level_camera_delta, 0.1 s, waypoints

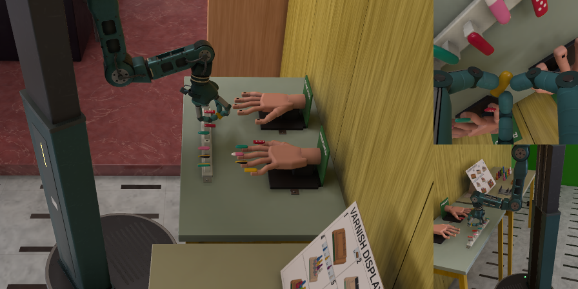R 43 1068 1479, 51 86 8, 76 -49 43, 16, tips 0 -18 136, 13 8 135, -13 8 135. Base. Camera 1151, 2 63 78, 100 -3 0

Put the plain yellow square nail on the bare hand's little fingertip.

R515494529530551503485t500504497i497498498m503498498 B501500500
